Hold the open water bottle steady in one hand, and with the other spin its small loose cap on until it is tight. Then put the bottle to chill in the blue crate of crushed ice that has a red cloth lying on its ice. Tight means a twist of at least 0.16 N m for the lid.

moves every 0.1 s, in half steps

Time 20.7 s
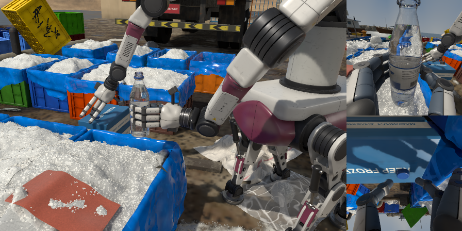C522 R416622550452587511479501402048t500466645i523601630m500532647r477601630e485504533 L476584465406501534534500594055t500537645i523464647m500465647r477465647e555518408

R501522502498500494500t500505500m500495500
R500510507t500505500m500494500
Rt500505500m500494500
R501502502t500505500
Rt500505500m500494500
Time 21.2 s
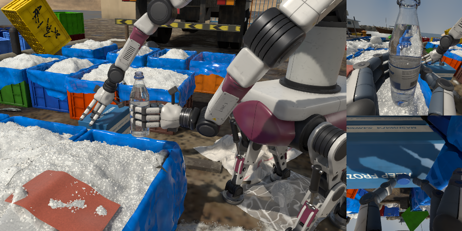C522 R416625550454588510479500402035t500473645i523602630m500526647r477602630e490510535 L476584465406501534534500594055t500537645i523464647m500465647r477465647e555518408

Rt500505500m500494500
Rt500505500m500494500
Rt500505500m500494500
Rt500504499m500493498
Rt500512496i500498501m500480493r500498501
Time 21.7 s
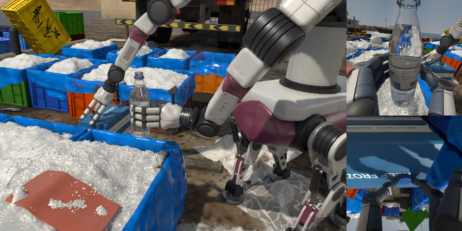C522 R416625550454588510479500402028t500477645i523602630m500523647r477602630e490510536 L476584465406501534534500594055t500537645i523464647m500465647r477465647e555518408

Rt500519492i500495504m500469486r500495504
R502500496t500522491i500493506m500467484r500493506
R502478492500498500500t500523490i500494504m500467484r500494504
R503452491500496500500i500496503r500496503
R507424493501490497500t500520492i500497502m500470486r500497502
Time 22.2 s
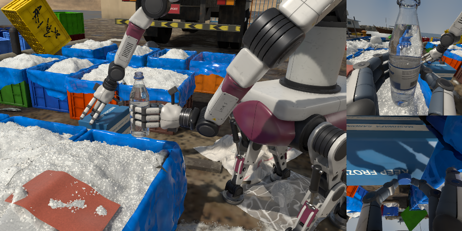C522 R416621549454588509481501402024t500479644i523592638m500521646r477592638e483501534 L476584465406500534534500594055t500537645i523464647m500465647r477465647e555518408

R518414483499482496500t500522491i500495503m500467484r500495503
R527404465501478494500i500497502r500497502e450368500
R537400451501474494500i500497502r500497502e460370490
R544402440500472493500i500497502r500497502
R548408432500472493500i500498501r500498501
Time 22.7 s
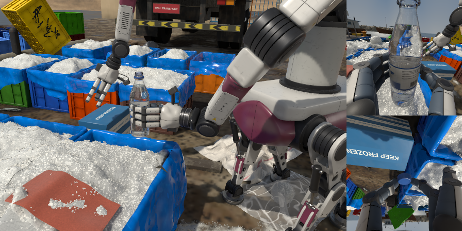C522 R423599541456590502499501400024t500479644i523587641m500521646r477587641e470467532 L476584465406500534534500594055t500537645i523464647m500465647r477465647e555518408

R550410426499472496500
R551412428501472497500
R551412428501472497500i500498501r500498501
R552412427499470498500 L500498500
R552412427499470498500e517406472
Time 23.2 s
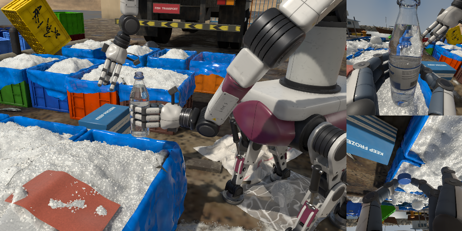C522 R437573520460591490526501404024t500479644i523584642m500521646r477584642e470441522 L476584465406500534534500594055t500537645i523464647m500465647r477465647e555518408

R552412427499472498500i500498501r500498501
R551412425499472498500
R553414424497470499500
R555420420498470501500
R559428418498472501500i500498501r500498501
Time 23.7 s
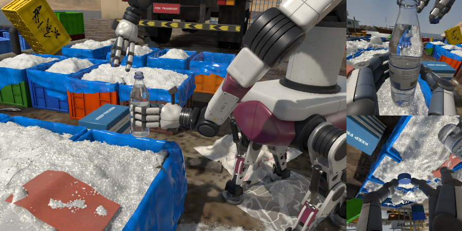C522 R451551500464591479550500414024t500479644i523583643m500521646r477583643e478418512 L476584466406500534534500594055t500537645i523464647m500465647r477465647e555518408

R563446410497472502500e537448447
R567466405497472502500e533468437
R568484407497472502500
R564494412498474504500t500519492i500499500m500470486r500499500
R556502425498480504500t500521491m500468485
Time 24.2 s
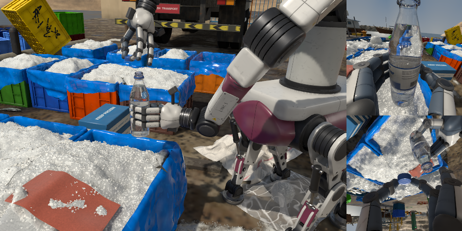C522 R468542476467589469570501428024t500479644i523581644m500521646r477581644e487411493 L476584465406500534534500594055t500537645i523464647m500465647r477465647e555518408

R546508439497486502500t500515494i500498501m500476490r500498501
R532510455496492501500t500510497i500497501m500484495r500497501
R521510470
R511506483
hold
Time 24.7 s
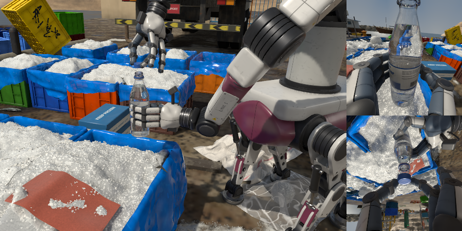C522 R476544465469588465574500433025t500479645i523577645m500521647r477577645e491413482 L476584465406501534534500594055t500537645i523464647m500465647r477465647e555518408

hold
hold
hold
R499508498503500501500
R499516496506500501500
